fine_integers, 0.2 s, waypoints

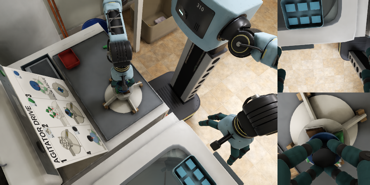R 476 63 133, 0 0 -100, 94 -35 0, 6, tips 20 -9 130, 19 12 130, -19 6 130, -19 -6 130. L 350 450 300, 0 0 -100, 0 -100 0, 112, tips 19 66 131, 19 -66 131, -19 -66 131, -19 66 131. Base. Camera 648 422 882, -25 -35 -90, -86 51 4
47624,6339,13349,-25832,-17847,-41,552,2000,-947,12956,1857,1226,13041,-1857,622,13003,-1857,-622,12979,34987,45024,29976,31398,-1,-32,11170,1856,6609,13105,1857,-6615,13101,-1857,-6614,13101,-1857,6610,13103,0,0,0

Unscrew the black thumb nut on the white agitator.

47537,6429,13479,-18827,-25113,-7,0,1897,48,12499,1857,-591,12198,-1857,-1055,12059,-1857,984,12116,34963,45054,29965,31407,1,-16,11170,1856,6609,13105,1857,-6615,13101,-1857,-6614,13101,-1857,6610,13103,1,15,1
